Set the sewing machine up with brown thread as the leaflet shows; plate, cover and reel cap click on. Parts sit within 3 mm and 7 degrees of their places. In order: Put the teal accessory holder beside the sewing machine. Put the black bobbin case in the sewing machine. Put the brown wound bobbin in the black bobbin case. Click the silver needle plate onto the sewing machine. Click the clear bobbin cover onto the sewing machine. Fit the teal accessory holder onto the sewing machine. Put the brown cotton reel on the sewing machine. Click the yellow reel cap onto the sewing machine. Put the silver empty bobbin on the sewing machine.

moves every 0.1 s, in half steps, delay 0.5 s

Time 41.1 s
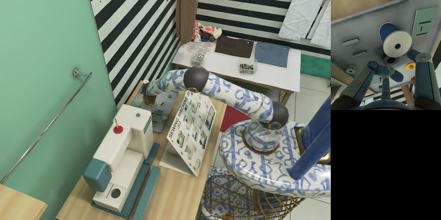C550 R474770466489597522458476588053t500528603i532519647m468519647e528656413

Rt500500501i495498500m505497500
Ri495498499m506497499
Ri494498498m507497498
Rt500500499i493498498m508497498
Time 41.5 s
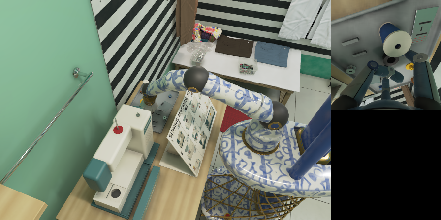C550 R474770466489597522458476588045t500529602i527515647m472516647e528656413

Ri492498498m508498498
Rm509499498
Rt500500501i491499498m510501498
R500496500
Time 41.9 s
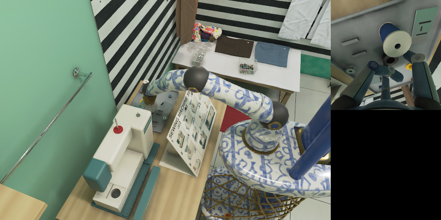C550 R474770466489597522458476588042t500529603i526514647m474514648e528656413

R500492500
R500482500501498502500
R500466500500496506500
R500440500502496510500
R504410500503494514500
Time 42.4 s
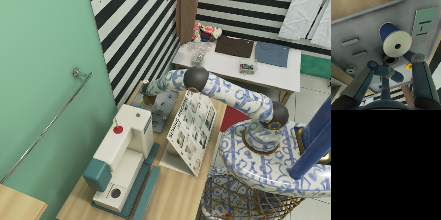C550 R474770466489597522458476588041t500528602i526514647m475514648e528656413

R507388495505490518500
R514380486505488518500
R522382474503488514500
R531386463500488511500
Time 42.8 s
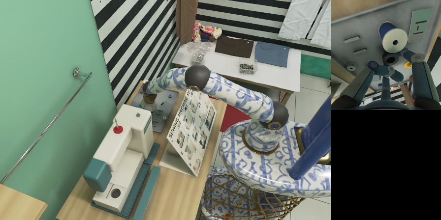C550 R474765466486597522458474587042t500529603i526514648m475515648e531650413

R540394453498488507500
R548400445498486505500
R549406437497486503500
R545412427495486504500
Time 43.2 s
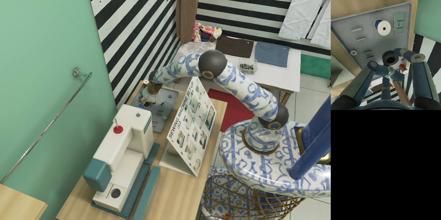C550 R476741464472593524455465582042t500528603i526514648m475515648e546630410

R538420415495484504500
R529434403494482502500
R517446393494482502500
R503460385494482502500
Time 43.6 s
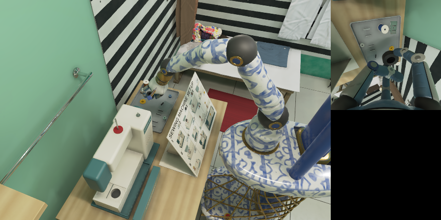C550 R484719454464591521450463578042t500529603i526514648m475515648e566615404

R493472381493482503500
R484484380493482503500
R477494378493480505500
R473504378495480504500
